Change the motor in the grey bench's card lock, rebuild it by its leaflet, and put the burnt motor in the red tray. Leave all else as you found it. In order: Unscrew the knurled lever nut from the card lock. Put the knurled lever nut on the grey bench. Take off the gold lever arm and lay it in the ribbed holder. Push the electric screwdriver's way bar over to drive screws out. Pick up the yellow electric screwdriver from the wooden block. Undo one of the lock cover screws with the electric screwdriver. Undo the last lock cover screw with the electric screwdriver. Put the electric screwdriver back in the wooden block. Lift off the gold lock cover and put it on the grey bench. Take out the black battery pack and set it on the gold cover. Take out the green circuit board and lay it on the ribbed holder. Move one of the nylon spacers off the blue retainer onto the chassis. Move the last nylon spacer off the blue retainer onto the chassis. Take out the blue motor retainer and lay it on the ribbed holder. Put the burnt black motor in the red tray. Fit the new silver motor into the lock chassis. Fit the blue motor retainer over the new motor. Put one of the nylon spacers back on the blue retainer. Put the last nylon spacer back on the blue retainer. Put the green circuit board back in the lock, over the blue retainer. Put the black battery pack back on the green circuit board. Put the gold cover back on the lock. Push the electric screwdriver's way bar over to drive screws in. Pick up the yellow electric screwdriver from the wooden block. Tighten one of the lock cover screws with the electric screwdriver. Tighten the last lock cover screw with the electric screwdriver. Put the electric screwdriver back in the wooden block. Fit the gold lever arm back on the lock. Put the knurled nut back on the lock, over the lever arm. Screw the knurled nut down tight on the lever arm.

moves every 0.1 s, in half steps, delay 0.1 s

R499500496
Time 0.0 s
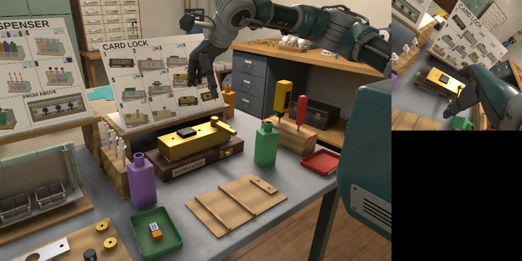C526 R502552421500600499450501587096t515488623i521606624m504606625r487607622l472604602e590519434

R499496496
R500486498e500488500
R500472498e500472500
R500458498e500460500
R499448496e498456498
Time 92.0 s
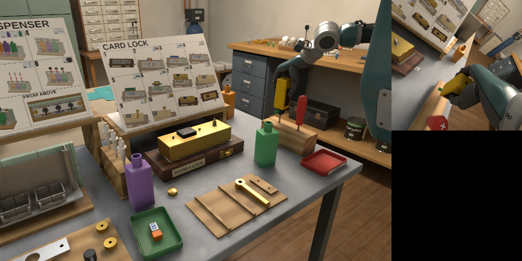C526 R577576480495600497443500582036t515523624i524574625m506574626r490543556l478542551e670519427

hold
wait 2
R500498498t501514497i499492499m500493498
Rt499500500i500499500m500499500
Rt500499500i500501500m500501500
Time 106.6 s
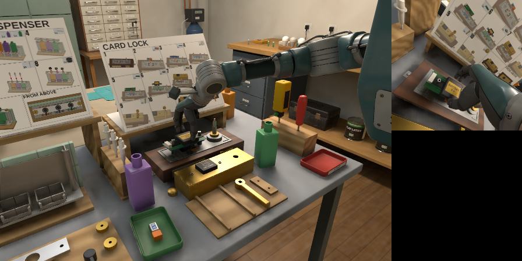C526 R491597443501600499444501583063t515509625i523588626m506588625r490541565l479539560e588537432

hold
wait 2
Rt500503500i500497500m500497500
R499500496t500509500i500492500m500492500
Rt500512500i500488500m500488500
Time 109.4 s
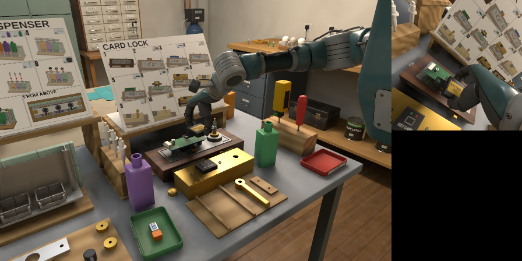C526 R503590438500600500436500576053t515513624i524581625m507581625r490543556l478542551e602534438

R599528459498472498500e604502509
R592540460498472498500e597510499
R567550471500478500500e572514493
R542558480500484500500
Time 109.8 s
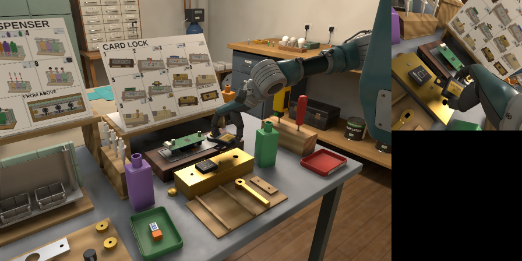C526 R524596431500600500422500562053t515513624i524581625m507581625r490543556l478542551e623534440

R517546490
R503530496
R500512498
hold
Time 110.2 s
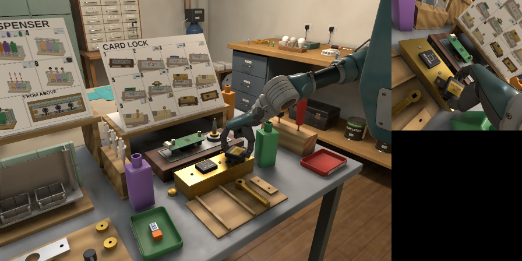C526 R529605428500600500417500556053t515513624i524581625m507581625r490543556l478542551e629538438

hold
hold
Rt501512499i499495500m500494499
R498500498t500504500i500498500m500498500
Rt500499500i500501500m500501500
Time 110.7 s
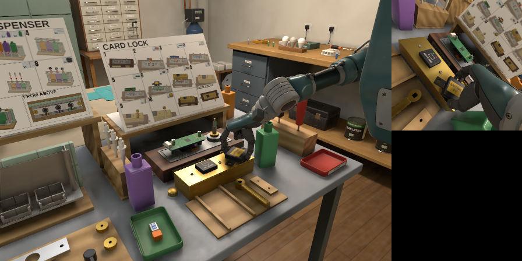C526 R530606428500600500417500556053t515512624i524581625m507581625r490543556l478542551e629538438

Rt500499500i500501500
Rt500498500i500502500m500502500
Rt500498500i500503500m500503500
Rt500495500i500506500m500506500r500499501l500499501
Rt500493500i500507500m500507500r501497503
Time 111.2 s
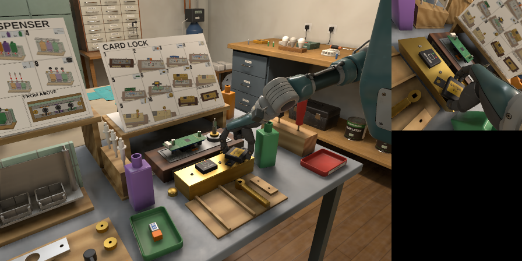C526 R529606428500600500417500556059t515509624i524584625m507584625r490543556l478542551e629538438

Rr500498506l501498505
Rt500497500r500499505l501499504
hold
Rr500500502l500500502
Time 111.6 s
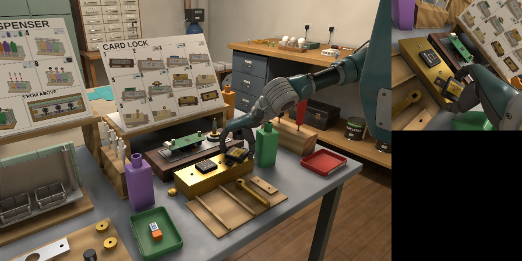C526 R529606428500600500417500556072t515503624i524590625m507590625r490540562l478540555e629538438

R500496498r500500502
R500490498r500500502l500500502
R500482498r500500502
R499478496r500500502l500500502
R499480496r500500502
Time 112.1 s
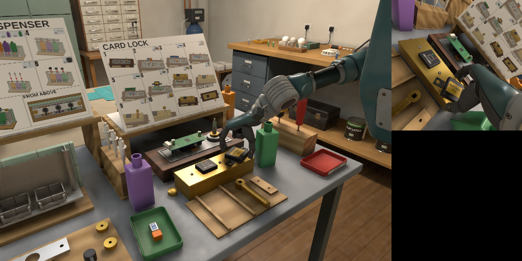C526 R529604429500600500417500556072t515503624i524590625m507590625r490540564l478540557e629538438

R500488498
Rl501500501
hold
hold
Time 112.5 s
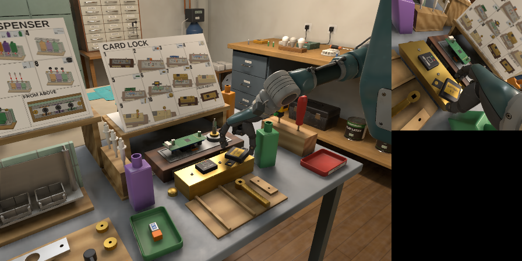C526 R530602429500600500417500556072t515503624i524590625m507590625r490540566l478539559e629536438

R492482499500502500500t500506500i500494500m500494500
R480466503500506500500t500511500i500490500m500490500
R451464508500512500500t500513500i499494500m500494499r500500499l500500499e449484509
R425474516500518498500t500501500i500499500m500499500r501500500l500499500
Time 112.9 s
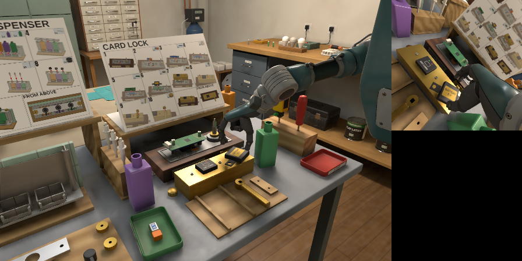C526 R527597429500600500419500559058t515510624i524583625m507583625r490540566l479539559e628535439

R408480522500522498500t500502500i500498500m500498500r500500501
R404486523502524500500t501514498i500491499m500491499r500500499l501500500
R404488523502524500500t500501500i500498500m500498500r499500500l500500501
R404488523502526502500t500510499i499494500m500494499r500500499l500501500
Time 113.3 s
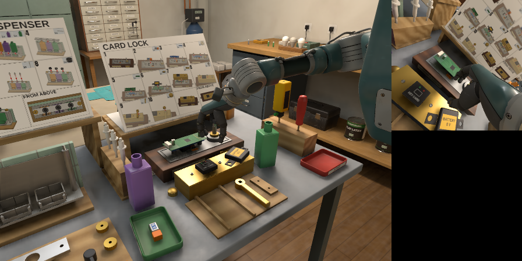C526 R508594434500600500429501571043t516519624i524577625m507578625r490540566l479539559e609535439

R404490523502524502500t499493501i500503501m500503501r500500501l500500501e402496473
R410498522502522502500i500502500e405494468
R433516515502516500500
R463536507502510500500t500497500
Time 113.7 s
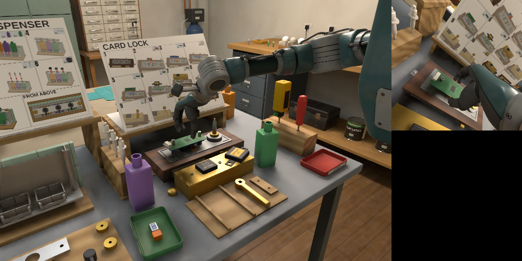C526 R490593439500600500442501581048t515516625i524579626m507579625r490540566l479539560e589534433

R486540502
R496530501500502502500
R500516498
hold
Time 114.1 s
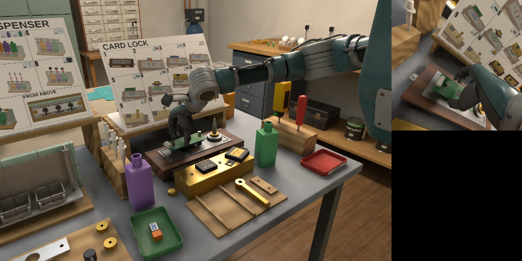C526 R487600440500600499445501583051t515514625i524580625m507580626r490540566l479539560e583538429

hold
Rt500503500i500497500m500497500
Rt500509500i500492500m500491500
Rt500512500i500488500m500487500
Rt500501499i500495500m500499499
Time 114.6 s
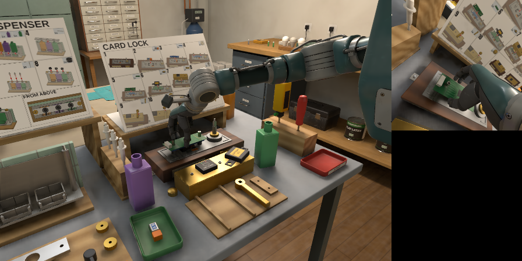C526 R486600440500600500444500583046t515516625i524577625m507578626r490540566l479539560e583538429

Rt501508498i500497499m499495498r500500499l500500499
R501504496t501508498i499498499m499495498r500500497l500500497
Rt501510498i499497499
Rt501511498i499496499m500493498r500500497
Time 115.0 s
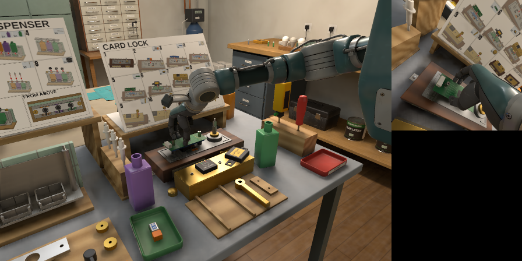C526 R486600440500600500444500583038t515521624i524573625m506575625r490540565l479539559e583538429

Rt501512498i500495499m500492498r500500497l501501497
Rt502513498r500500497
hold
Rt502515497i499493499m500491498r500501498l500501498
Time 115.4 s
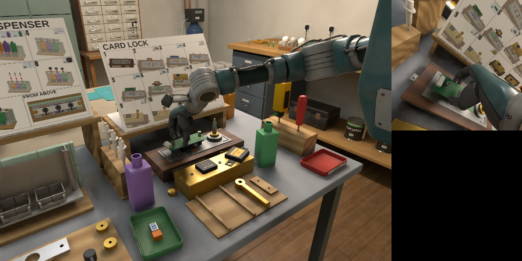C526 R486600440500600500445500583038t515521624i524573625m506575625r490540561l479540555e583538429

Rt502516497m500490498r500501498
Rt502517496i499492499m499489497r500501498l500501498
Rt502518496r500501498
Rt502520495i499491498l500501498
R502502498t502521495m500488497r499501498
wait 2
R500492498r500501499
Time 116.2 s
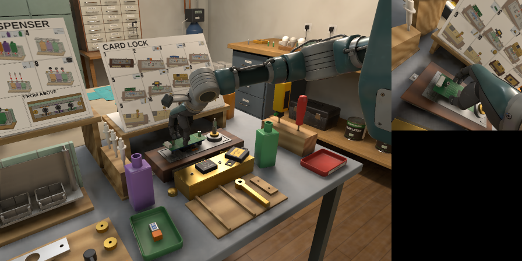C526 R486600440500600500445500583037t514522624i523573625m506575626r490542557l478542551e583538429

R502486498
R502478498
R501478496
R500478498
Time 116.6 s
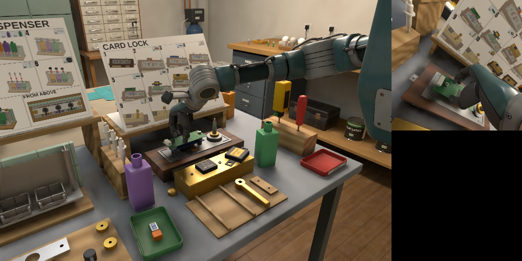C526 R487597440500600500445500583032t515524624i523566624m507577627r490543556l478542551e584537430

R500482498t501514496i500495499m499486496
R500486498i500494499
Rt498488505i501504502m500502503r500498510l501497508
Rt498487506i501503503m501502504
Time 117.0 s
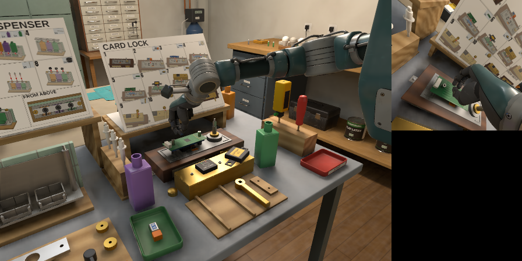C526 R487594440500600499444500583000t517545619i523560623m506559622r490543557l478542551e584536431

R500500498i501502503m501502503
Rt500490501i500504500m500506500r500500502
Rt500487500i500510500m500512500
Rt500483500i500516500m500517500
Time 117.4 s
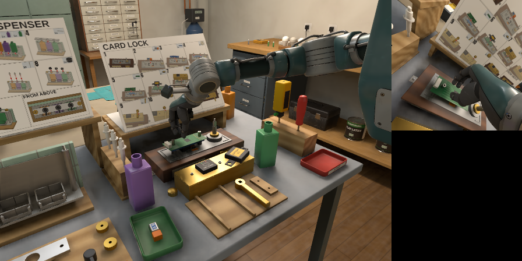C526 R487594440500600499444500583021t515529625i523565625m506565625r490541566l479539559e584536431

Rt500487500
hold
hold
hold
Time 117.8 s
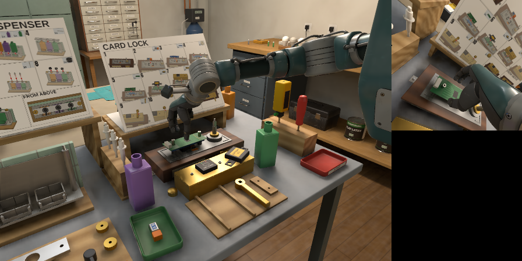C526 R487594440500600499444500583051t515514624i524580626m507580625r490540566l479539559e584536431

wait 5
R500498498
R500496498
hold
hold
hold
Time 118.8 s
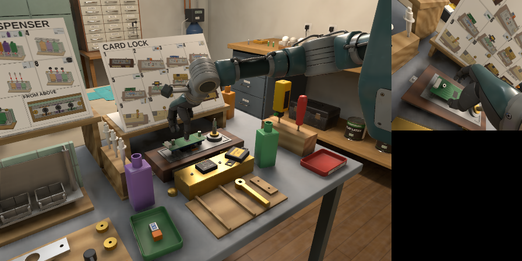C526 R486593440500600499444500583051t515514624i524580626m507580625r490540566l479539559e584536431

R500516498
R500530498
R501536496
R501528496
R499516496
